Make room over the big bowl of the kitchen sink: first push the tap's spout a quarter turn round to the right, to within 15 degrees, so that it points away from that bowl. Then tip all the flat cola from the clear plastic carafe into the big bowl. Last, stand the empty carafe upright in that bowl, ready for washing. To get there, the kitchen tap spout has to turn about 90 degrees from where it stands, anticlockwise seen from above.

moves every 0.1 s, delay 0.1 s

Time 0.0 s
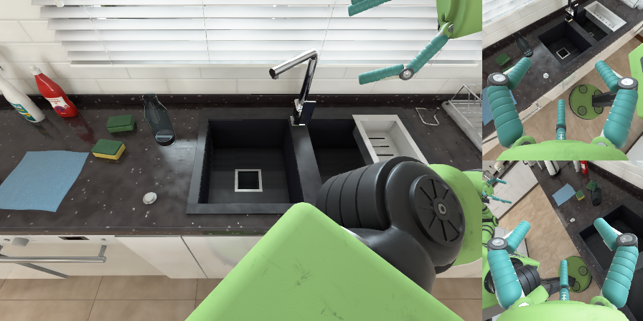C553 R530528320412544518518494598102e603565285 L419540275552554566585461465102e380564195

hold
R498500503498500501500
R496501509495500503500
R490502520489500509500
R483504532483501515500
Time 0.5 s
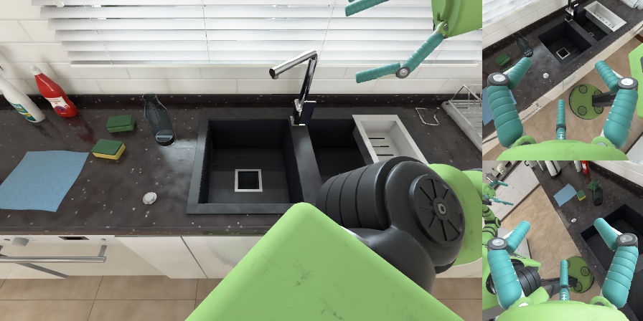C553 R530529322411543517518498598102e603565286 L419540275552554566585461465102e380564195

R477506544479504521500
R473509552478507525500
R471511557478512528500
R471513559479515530491e496516500
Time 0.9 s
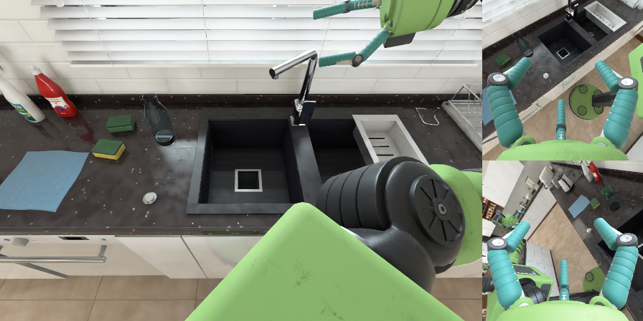C553 R521531337403523512518527594102e602566287 L419540275552554566585461465102e380564195

R473515561479519529500e495515503
R476518563479522527467
R479522565478524525500
R482526566478525523460
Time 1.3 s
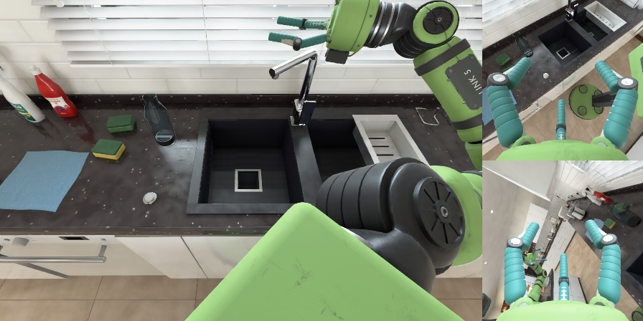C553 R512536359405495531523557579071e600571289 L419540275552554566585461465102e380564195

R484529566477526520465
R486530566477527518460
R489531564476528516472
R492532562476529514481
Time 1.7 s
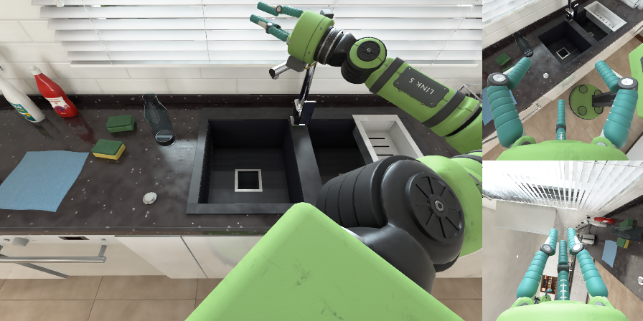C553 R506546382422487561526582551014e599565296 L419540275552554566585461465102e380564195

R497532558476530510500
R502532553476530505500
R508531546476528500500
R512528537475525495500
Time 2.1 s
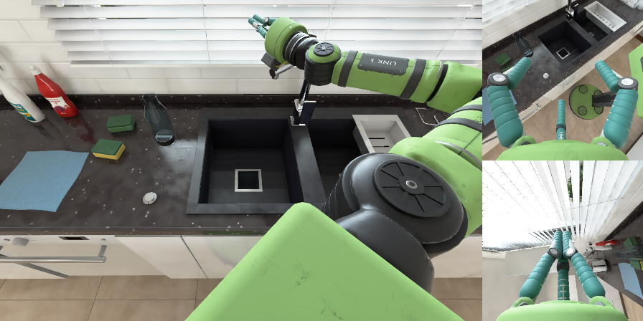C553 R505556402449500586528595517002e593550312 L419540275552554566585461465102e381564195

R516524529473521491500
R518521523471517488500
R518518519469513486500
R517517516467510486500
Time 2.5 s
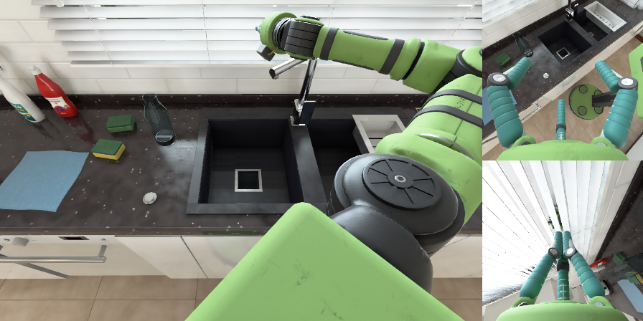C553 R511565413474533591537590478002e585548322 L419540275552554566585461465102e380564195

R515515514466509486500
R514516512466508487500
R512520506470507489500e463498526 Le500500501
R512527500476506492500e474497516
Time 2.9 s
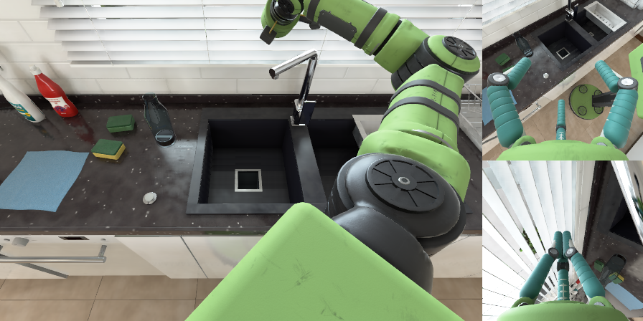C553 R517571418491570571546566441002e574549331 L419540275552554566585461465102e380564195

R514532492485505495500
R517535486492503497500
R517530483
R515522484
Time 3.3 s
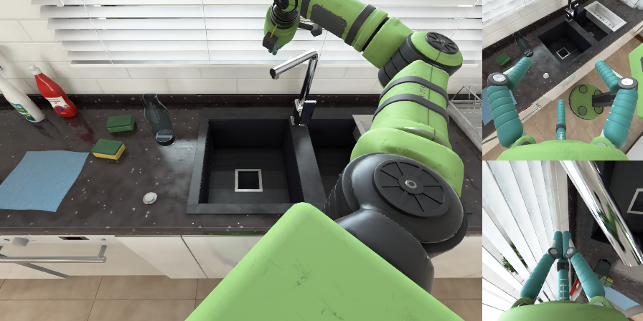C553 R522582415499582558546551428002e570548334 L419540275552554566585460465102e381564195

R509512489
hold
hold
hold
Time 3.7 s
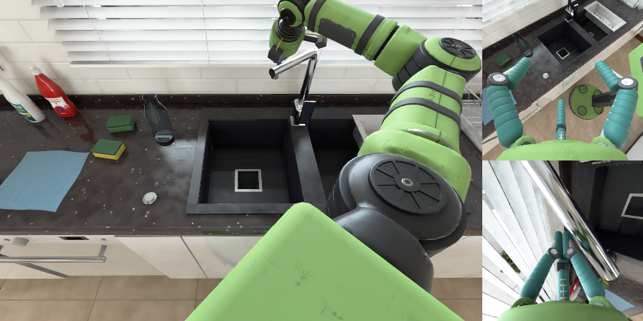C553 R525586412499582557546551428002e575549331 L419540275552554566585461465102e380564195

hold
hold
R502500498
R503500495500501500500
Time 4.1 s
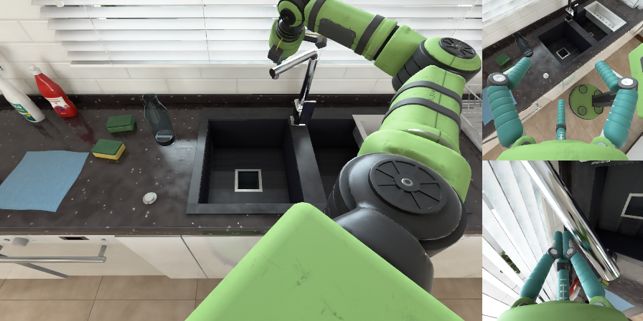C553 R525586412499582557546551427002e575549331 L419540275552554566585461465102e380564195

R507501489500502500500
R511501483500503500500
R519502477500505500500
R524504473500507500500
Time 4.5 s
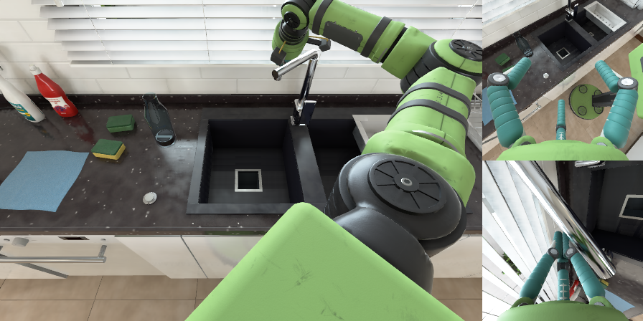C553 R527586408501582557545551427002e578549329 L419540275552554566585460465102e381564195

R530506471500508500500
R534507472500509500500
R538507476499509500500
R540507480499510500500
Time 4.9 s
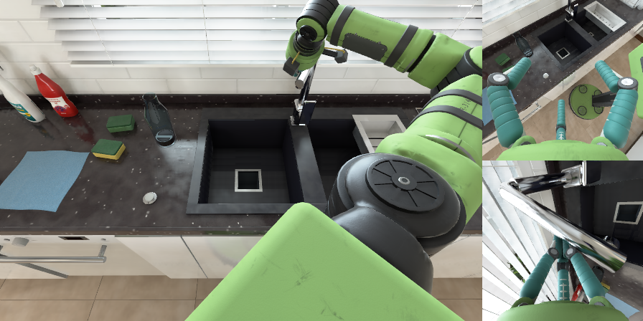C553 R538588398506582558537552423002e586548321 L419540275552554566585460465102e381564195

R542507485499510500500e519498475
R544508490500510500500e517500476
R545507495500509500500
R545506500500509500500
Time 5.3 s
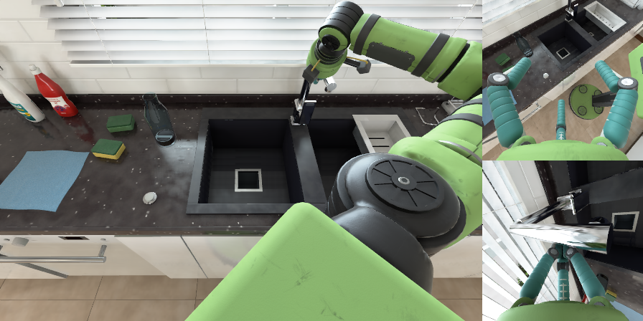C553 R552590393513582556528551419002e593546312 L419540275552554566585460465102e381564195

R544505504500508500500
R540504507500507500500
R535503509500505500500
R528502510500504500500
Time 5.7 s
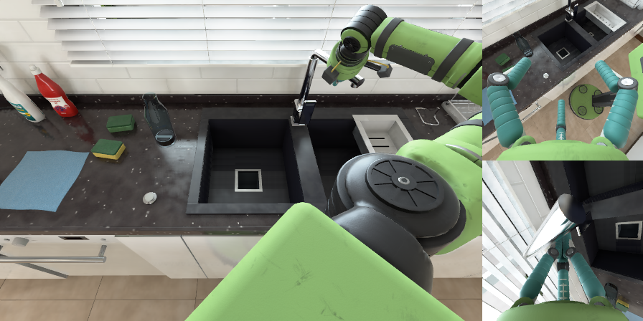C553 R567592394518582554520551416002e597546306 L419540275552554566585461465102e381564195

R519501508
R512500505501502500500
hold
hold
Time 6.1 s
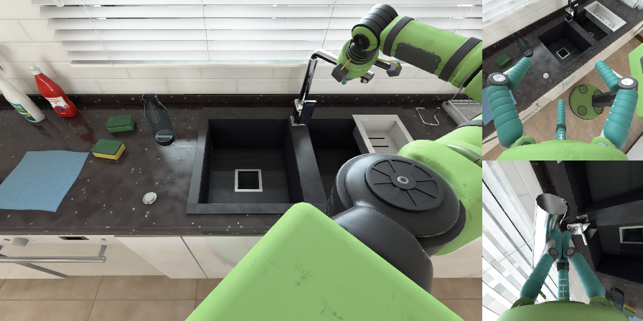C553 R574593397520582554517551416002e597545305 L419540275552554566585461465102e381564195

hold
hold
R494498497
R485495494500498500500
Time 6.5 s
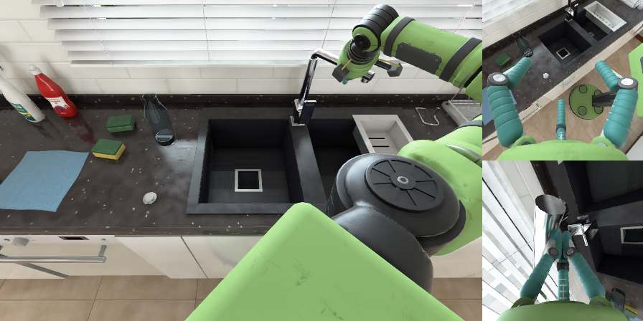C553 R574592397520582554517552416002e597545305 L419540275552554566585461465102e381564195

R469490489502494499500e499502502
R454487486503489498510e498503504
R439486486506483497504e497503506
R430488488507478496517e494501511
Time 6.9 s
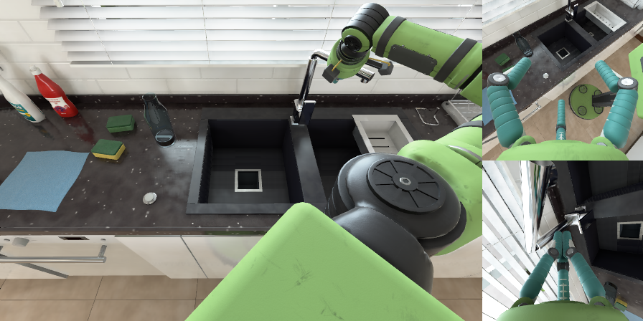C553 R562589393516580558525553419006e597546305 L419540275552554566585461465102e380564195

R425491493508475496500e491503517
R423493496509474496540
R422496499509473497533
R422499499509473498540
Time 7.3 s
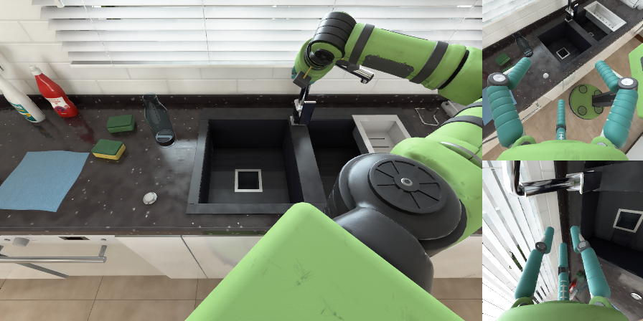C553 R536586390501573569549559436044e594547311 L419540275552554566585461465102e381564195

R422501499510474499532
R422502498510474500537
R422504497510474500500
R422506496510474501507
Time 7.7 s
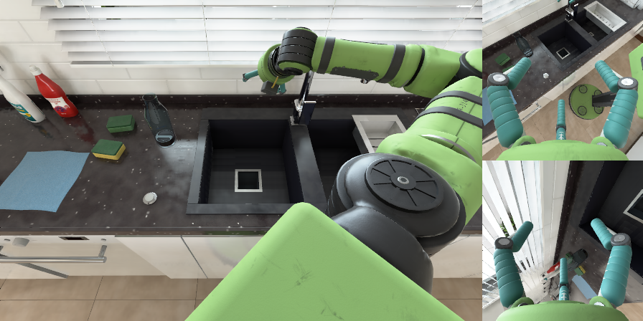C553 R509586390479565574567564462100e586548321 L419540275552554566585461465102e381564195

R422508496510474501500
R423510495510474502500
R424514494510474503500
R425517493510474504500
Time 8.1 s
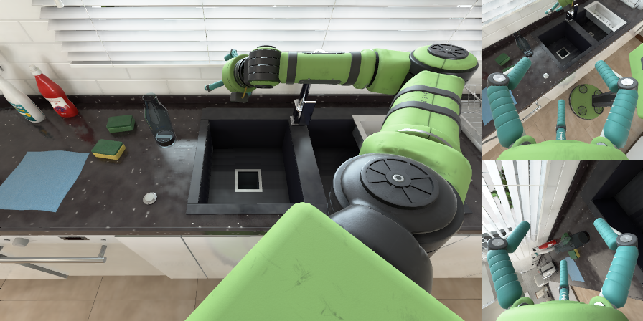C553 R481589388456555571573567493102e575551330 L419540275552554566585461465102e381564195

R426522493510475504500
R429526494509476504500
R436530496508479504500
R446532499506483503500
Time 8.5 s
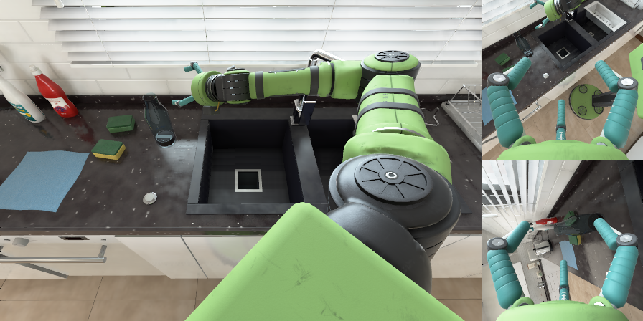C553 R455597386434545559568570523102e562557338 L419540275552554566585461465102e381564195

R462528502504489502500
R476521503
R489512503501498501500
hold
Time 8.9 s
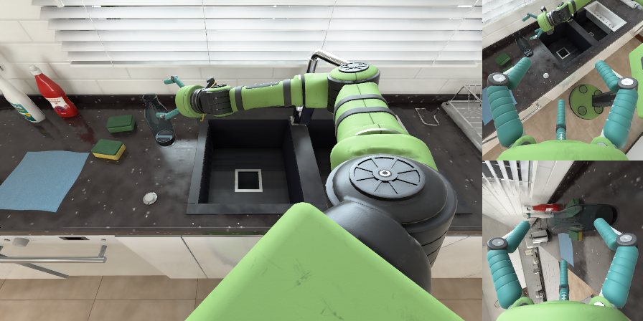C553 R441606386425541552563570534102e551564341 L419540275552554566585461465102e381564195

hold
hold
hold
hold
